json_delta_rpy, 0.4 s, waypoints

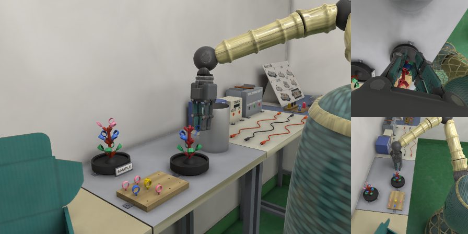R 631 -312 964, -2 14 -99, -100 0 2, 22. Camera 41 515 1261, 63 -73 -26, -76 -65 -2

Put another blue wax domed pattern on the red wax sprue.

{"arm": {"position": {"x": -1.6, "y": 11.4, "z": 0.9}, "rotation": {"roll": 0.0, "pitch": 0.0, "yaw": 0.1}, "grip": 0.18}}
